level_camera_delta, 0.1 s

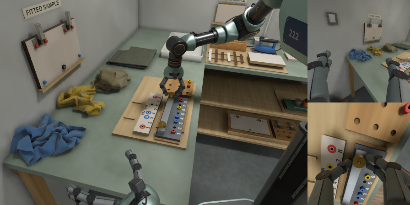R 103 563 832, 0 100 0, 100 0 8, 34, tips 0 -26 146, 12 25 146, -12 25 147. L -98 406 276, -71 7 70, 70 5 71, 126, tips 0 75 145, 12 -74 147, -12 -74 147. Base. Camera 635, 2 60 80, 100 -3 0

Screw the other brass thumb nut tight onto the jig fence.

R500500501500494500499t500500500i500499500m500500500 L500500500500500500500
